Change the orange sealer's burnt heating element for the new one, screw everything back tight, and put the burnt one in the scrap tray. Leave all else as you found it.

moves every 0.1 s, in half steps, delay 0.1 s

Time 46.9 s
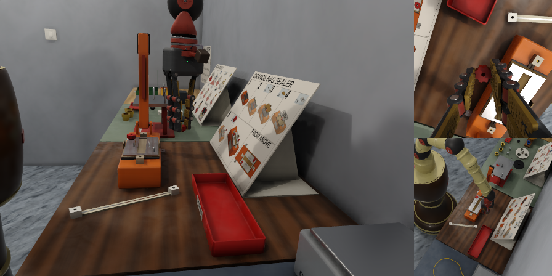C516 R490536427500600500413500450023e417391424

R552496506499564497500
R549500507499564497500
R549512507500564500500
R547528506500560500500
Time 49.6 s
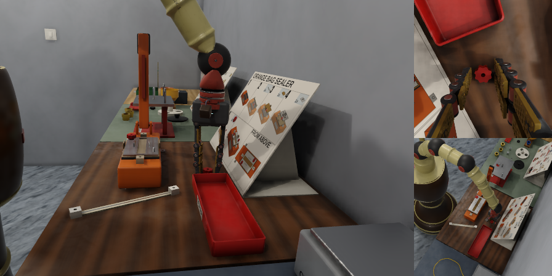C516 R506565429500600500401500517036e435416425

R497426501
R490412504500506500500
R475412509499518502500
R452430517499536502500
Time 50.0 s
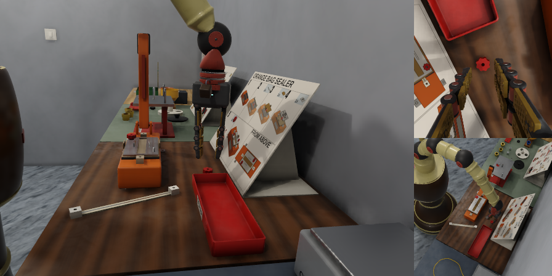C516 R505552429501600500402501518036e431407425

R427456527500556500500
R409478534500568500500
R406486535501572503500
R406488535501574503500
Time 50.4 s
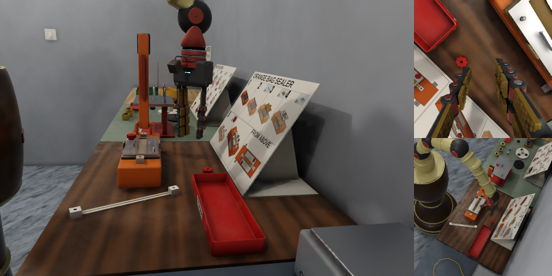C516 R488542435501600500419501559036e418392429

R406490535499574502500
R405490533499572502500
R405488533501572503500
R409488532502570501500
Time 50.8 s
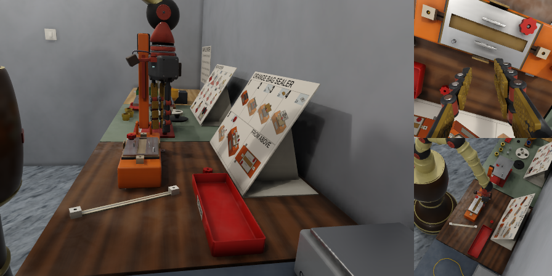C516 R471540442501600499456501590036e410386432

R416490531500566500500
R429492525501554503500
R452492517501536503500
R473494508501520503500
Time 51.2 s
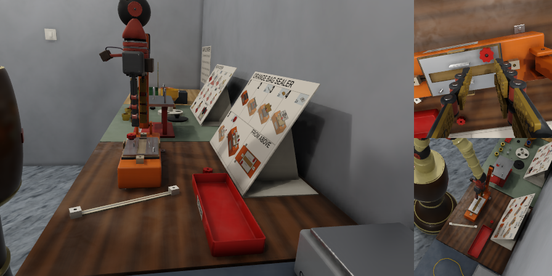C516 R453539448501600500502500600036e400380435

hold
R498498499500502500500
hold
hold
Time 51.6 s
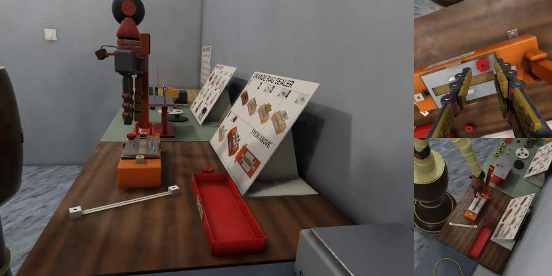C516 R450538449500600500512500599036e398379436

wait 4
R499498497
hold
hold
hold
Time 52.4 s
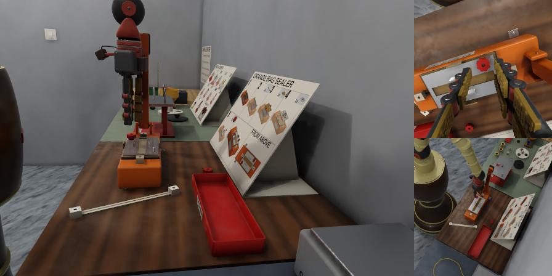C516 R450539449500600500512500599036e399379436

R498512499502500501503
R497528501502500501503
R498536499500502500503
R500534500500500500503
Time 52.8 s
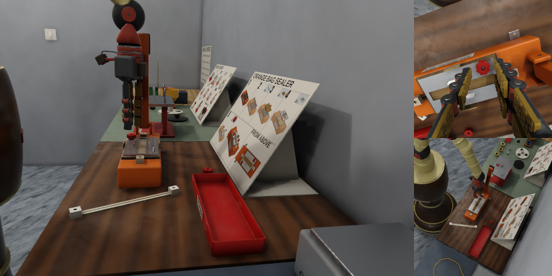C516 R450544449500600500512500599038e402383436

R498532499500500500495
R496524499
R496512499
hold
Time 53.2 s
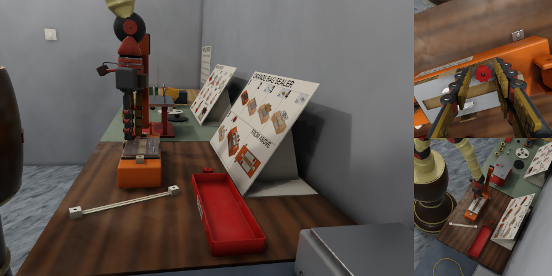C516 R450550449499600500512500599033e406387437

hold
R498496499500500500484
hold
hold
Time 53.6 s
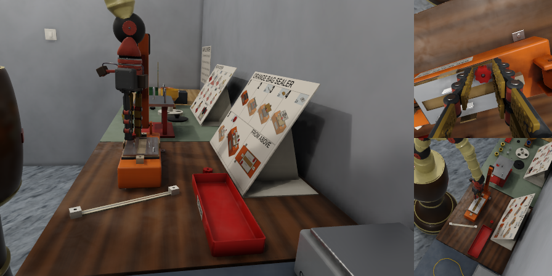C516 R450550449499600500512500599024e406386437

hold
hold
hold
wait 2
R500498500501454498500
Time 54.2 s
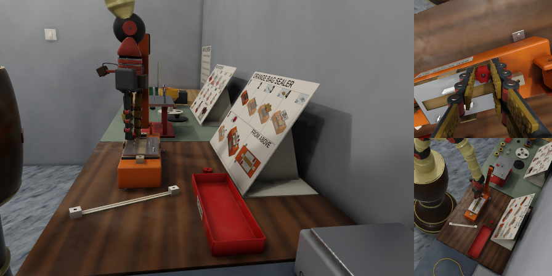C516 R450550449499600500512500599023e406387437

R500498500501410498500
R500498500500392500500
R499498502500390500500
R499498502502390501500
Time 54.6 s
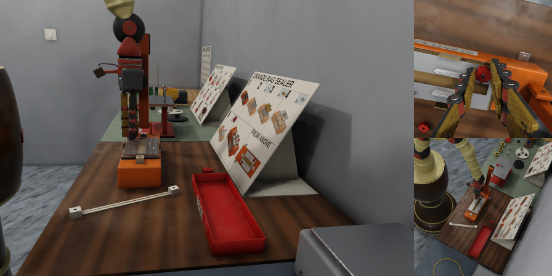C516 R450550449500600500442500582023e406387438

R499498502502390501500
R499498502502390501500
R497498501503392499500
R497498501503392499500
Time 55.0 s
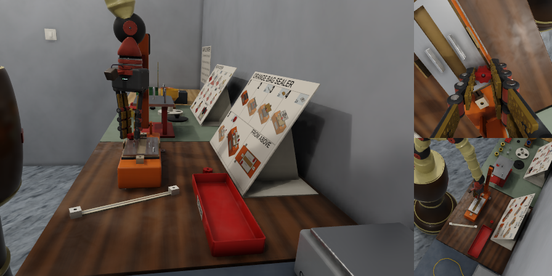C516 R450550449500600500401500513023e406387437

R497498501500390500500
R497498503500390500500
R496498500500390500500
R496498500502390501500
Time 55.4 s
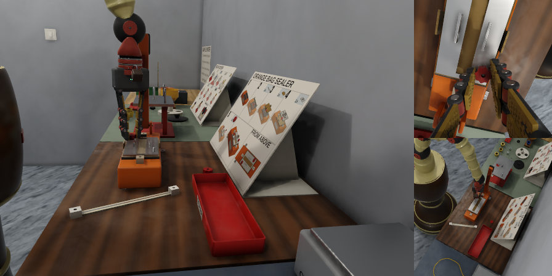C516 R450550449500600500416500445023e406387437

R496498500502392501500
R496498500502392501500
R496498500500398500515
R496498500500436500508
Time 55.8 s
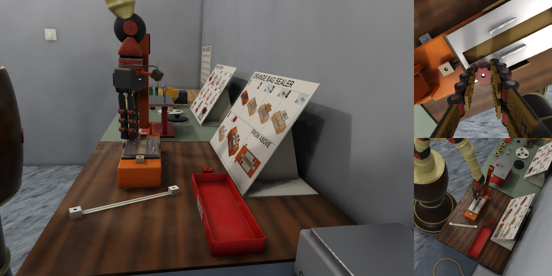C516 R450550449500600500491500400023e406387438

Re513498501
R496498499502496501500
hold
R498496499
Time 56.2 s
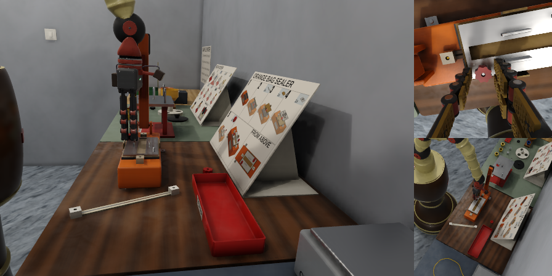C516 R450550449500600500502500400033e406386438

R498496499500508500500
R498496499500546500500
R498498499498588499500
R498498499498606499500
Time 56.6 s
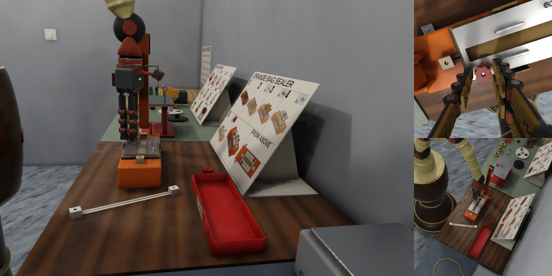C516 R450550449499600500478500402031e406386437

R498498499500608500500
R498496499500608500500
R498496499500608500500
R498496499498610499500
